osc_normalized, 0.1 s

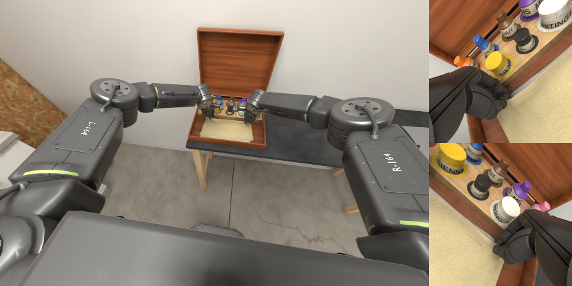R 649 -77 883, -14 0 -99, 99 -1 -14, 0, tips 12 37 102, 14 48 105, 3 48 105, -11 41 102, -23 42 92. L 651 108 883, -14 0 -99, -99 1 14, 0, tips 13 -42 101, 22 -46 105, 3 -51 105, -11 -44 102, -23 -44 92. Base. Head 8 55. Camera 127 10 1424, 56 8 -82, 14 -99 0

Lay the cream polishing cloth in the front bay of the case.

[0.001, 0.001, -0.007, 0.000, 0.000, 0.000, 1.00, 0.000, 0.000, 0.000, 0.000, 0.000, 0.000, 0.000, 0.000, 0.000, 0.000, 0.000, 0.000, 0.000, 0.000, 0.000, 0.004, 0.001, -0.005, 0.000, 0.000, 0.000, 1.00, 0.000, 0.000, 0.000, 0.000, 0.000, 0.000, 0.000, 0.000, 0.000, 0.000, 0.000, 0.000, 0.000, 0.000, 0.000, 0.000, 0.000, 0.000, 0.000, 0.000]
